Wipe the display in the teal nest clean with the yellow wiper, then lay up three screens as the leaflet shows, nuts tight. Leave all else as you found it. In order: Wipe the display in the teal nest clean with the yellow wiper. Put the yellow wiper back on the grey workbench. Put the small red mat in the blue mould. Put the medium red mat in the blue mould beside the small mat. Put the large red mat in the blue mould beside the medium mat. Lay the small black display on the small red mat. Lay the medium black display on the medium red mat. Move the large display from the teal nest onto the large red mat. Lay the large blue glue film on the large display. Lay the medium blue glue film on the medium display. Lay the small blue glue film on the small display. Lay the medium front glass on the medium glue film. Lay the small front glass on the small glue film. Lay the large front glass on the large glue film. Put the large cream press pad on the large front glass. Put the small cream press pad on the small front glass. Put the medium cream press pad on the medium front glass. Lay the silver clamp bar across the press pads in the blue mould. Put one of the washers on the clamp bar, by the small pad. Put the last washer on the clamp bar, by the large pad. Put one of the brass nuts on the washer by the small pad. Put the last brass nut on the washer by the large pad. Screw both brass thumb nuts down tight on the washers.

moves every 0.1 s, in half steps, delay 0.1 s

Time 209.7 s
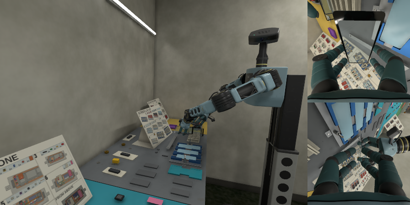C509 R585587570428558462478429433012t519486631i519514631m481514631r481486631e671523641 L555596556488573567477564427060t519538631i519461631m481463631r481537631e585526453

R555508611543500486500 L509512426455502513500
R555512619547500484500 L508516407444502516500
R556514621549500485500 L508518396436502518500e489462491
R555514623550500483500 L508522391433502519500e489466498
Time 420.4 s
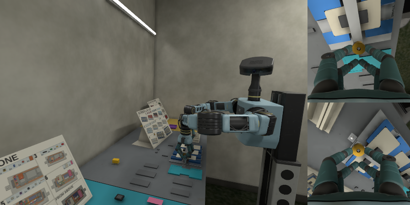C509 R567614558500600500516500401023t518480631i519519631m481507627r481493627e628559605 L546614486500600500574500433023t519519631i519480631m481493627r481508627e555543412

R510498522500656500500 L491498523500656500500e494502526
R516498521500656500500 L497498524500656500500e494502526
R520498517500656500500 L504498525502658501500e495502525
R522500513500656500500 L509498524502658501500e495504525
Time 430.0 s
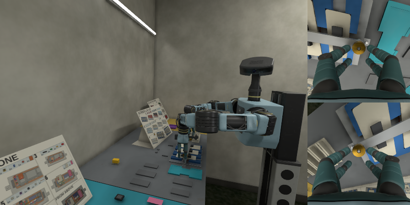C509 R568614561501600500456500410037t519474631i519526631m481525631r481474631e630559606 L544615489500600500517500401036t519526631i519474631m481475631r481526631e554544414

R498498476499350502500 L514498476500348500500e505502480
R504498474499350502500 L518498481500348500500e505498480
R507498476499350502500 L521498484500350500500e504498486
R513500478502348501500 L523498488500350500500e503496490
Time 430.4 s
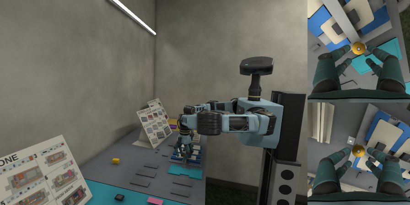C509 R568614558500600500527500404037t519474631i519526631m481525631r481474631e628559605 L546614486500600500579500439036t519526631i519474631m481475631r481526631e555544411

R516498481502348501500e496492500 L525498494500350500500e502498497
R521498484500348500500e501490503 L526500499500348500500
R523498488500350500500e505490503 L526500504500348500500
R525500494500350500500e510492506 L525500508500348500500
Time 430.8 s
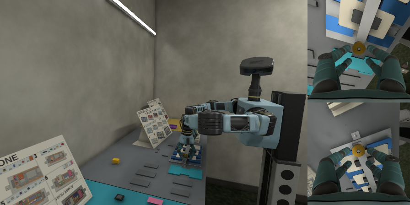C509 R570614555500600500590500457037t519474631i519526631m481525631r481474631e628558605 L550614485500600500598500518036t519526631i519474631m481475631r481526631e555543410

R525500496500354500500t500505500i500494500m500494500r500506500e514490508 L522500510500352500500t499494500i500505500m500504500r500495500
R522500502500372500500e513496505 L518500513500372500500t499490500r500490500
R517498503500398500500t500505500i500494500m500494500e510496503 L513498513500400500500t500495500i500505500m500504500r500496500
R512498503500436500500t500505500i500494500m500495500r500506500 L509498508500436500500t500501500i500505500m500504500r500495500
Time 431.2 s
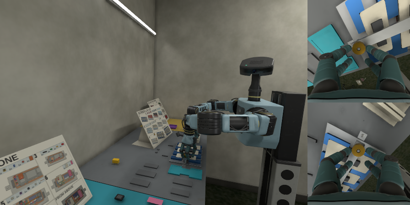C509 R574614554500600500592500538027t519478631i519521631m481520631r481479631e630557606 L553614487500600500552500585026t518520631i519478631m481478631r481519631e555543412

Rt500501500i500497500m500498500r500503500 Lt500501500i500501500m500504500r500497500
Rt500503499i500494498m500495498r500505498 Lm500504500
Rt500507497i500489496m500491496r500508496 Lt500498500i500504499m500501500
Rt500509497i500486495m500488495r500511496 Lt500495498i500509497m500505498r500494498
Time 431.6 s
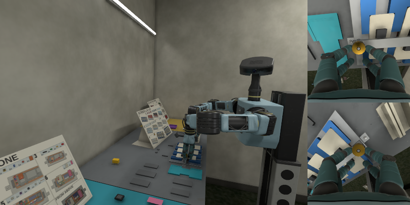C509 R574614555500600500586500551024t519479631i519519631m481514630r481485630e631557607 L553614488500600500539500592026t518521631i519478632m481482631r481517631e555543413

Ri500487495 Lt500492497i500514495m500510496r500490496
Rt499510497i500486495m500494498r500506498 Lt500492497i500515495m500510496r500490496
Lt500492497i500515495m500508497r500492497
L502498501t500492498m500504499r500496499
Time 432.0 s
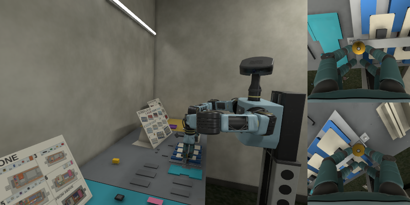C509 R574614555500600500586500551023t519480631i519519631m481506627r481492627e631557607 L553615488500600500539500592023t518519630i519480631m481491627r481507627e555544413

hold
Lm500501500
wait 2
R493498496500548500500 L497498494500548500500
R487498495500596500500 L492498486500598500500
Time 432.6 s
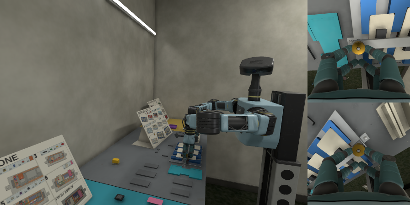C509 R574614555500600500589500547023t518480631i519519631m481506627r481492627e630557607 L553614488500600500543500590023t518519630i519480631m481492627r481506627e555544413

R480498495500634500500 L487498483500636500500e504502486
R478498498500650500500 L481498484503652499500e505500484
R477498503500654500500 L478498490503656499500e503494490
R479498508500656500500e489502496 L476498493500656500500
